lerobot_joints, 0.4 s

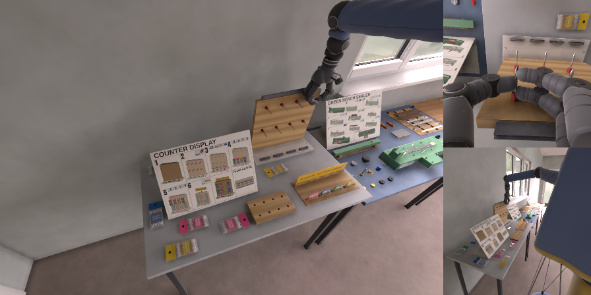R joints 109 42 -123 67 -76 20 10, 925 -518 1080, 2 1 -100, -23 97 0, 0, tips 0 -11 159, 15 9 160, -15 9 160. Torso joints 777. Base. Camera 137 -14 1595, 71 -5 -70, -8 -100 0
{"j1.pos": 109.3, "j2.pos": 41.7, "j3.pos": -122.6, "j4.pos": 66.6, "j5.pos": -76.5, "j6.pos": 20.3, "j7.pos": 10.0, "grip.pos": 0, "thumb_x.pos": 0.0, "thumb_y.pos": -11.4, "thumb_z.pos": 158.7, "index_x.pos": 15.2, "index_y.pos": 8.6, "index_z.pos": 160.1, "middle_x.pos": -15.2, "middle_y.pos": 8.6, "middle_z.pos": 159.6, "t1.pos": 776.7, "forward.pos": 0.0, "left.pos": 0.0, "turn_left.pos": 0.0}

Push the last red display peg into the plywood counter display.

{"j1.pos": 109.2, "j2.pos": 41.4, "j3.pos": -122.6, "j4.pos": 66.1, "j5.pos": -76.4, "j6.pos": 20.4, "j7.pos": 9.9, "grip.pos": 8, "thumb_x.pos": 0.0, "thumb_y.pos": -20.7, "thumb_z.pos": 158.8, "index_x.pos": 15.2, "index_y.pos": 19.7, "index_z.pos": 160.0, "middle_x.pos": -15.2, "middle_y.pos": 18.5, "middle_z.pos": 159.4, "t1.pos": 776.6, "forward.pos": 0.1, "left.pos": 0.0, "turn_left.pos": 0.0}
